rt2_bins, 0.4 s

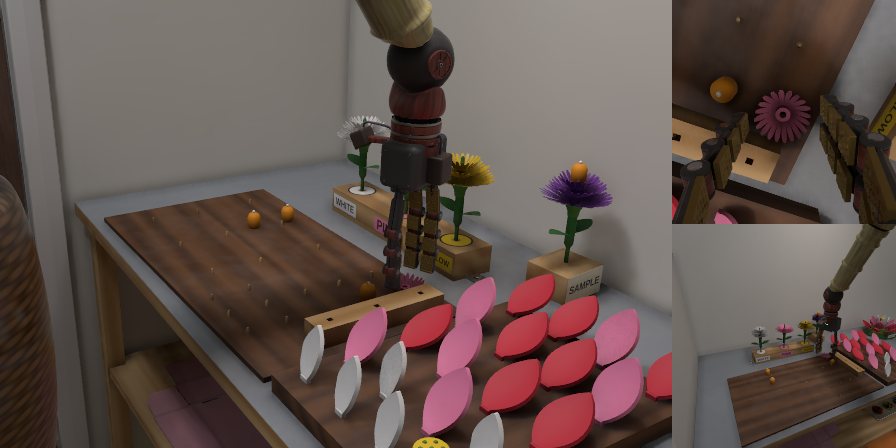R 621 -248 49, 0 0 -100, 100 7 0, 64. Camera -208 -734 489, 75 55 -37, 60 -80 3

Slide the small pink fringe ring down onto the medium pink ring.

0 128 128 123 128 128 128 131
